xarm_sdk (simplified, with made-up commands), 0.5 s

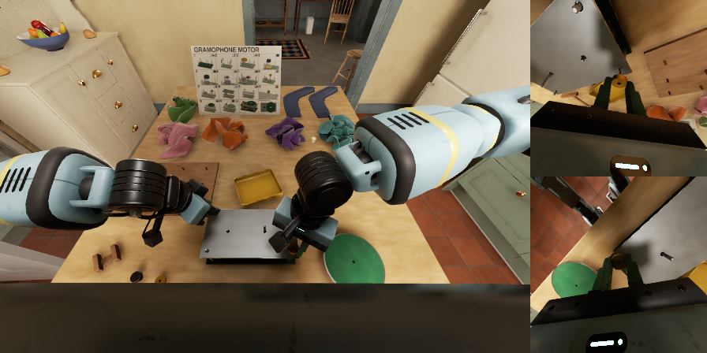R 298 -66 115, -18 9 -98, 50 87 -1, 23. L 398 144 117, 32 -25 -91, 64 77 1, 25. Base. Head 0 52. Camera 175 0 535, 62 0 -79, 0 -100 0
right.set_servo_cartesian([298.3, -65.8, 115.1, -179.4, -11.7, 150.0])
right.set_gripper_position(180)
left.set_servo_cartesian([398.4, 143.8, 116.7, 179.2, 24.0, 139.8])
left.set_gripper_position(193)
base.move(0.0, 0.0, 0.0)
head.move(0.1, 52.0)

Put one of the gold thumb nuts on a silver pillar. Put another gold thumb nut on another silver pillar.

right.set_servo_cartesian([299.1, -65.7, 95.0, -179.5, -11.7, 150.0])
right.set_gripper_position(138)
left.set_servo_cartesian([399.6, 143.5, 96.7, 179.2, 24.1, 139.7])
left.set_gripper_position(147)
base.move(0.3, 0.1, 0.0)
